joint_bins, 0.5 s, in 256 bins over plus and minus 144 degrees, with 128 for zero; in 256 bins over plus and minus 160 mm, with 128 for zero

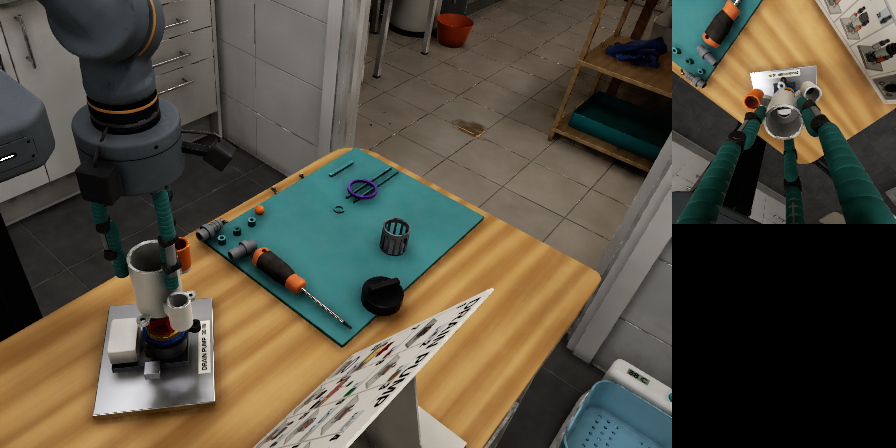R joints 22 -66 17 118 -14 52 121, 427 154 181, 0 0 -100, 100 -2 0, 56. Torso joints 777. Base. Camera 878 -79 672, -46 60 -65, 74 67 8

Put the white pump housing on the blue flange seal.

128 128 128 129 128 126 130 103 128 128 128 128
